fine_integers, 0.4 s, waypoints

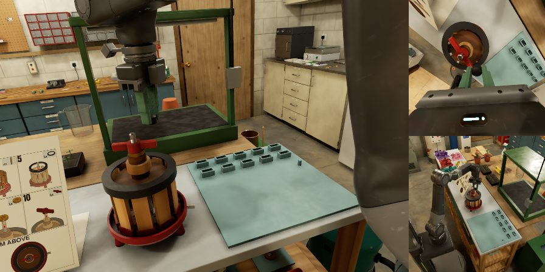R 526 251 296, 1 0 -100, 78 -63 0, 23. Base. Camera -14 273 471, 88 -24 -41, -29 -96 -7
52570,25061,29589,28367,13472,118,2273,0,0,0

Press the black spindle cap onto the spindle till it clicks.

51299,29752,29328,28406,13504,87,6,-1,2,-2
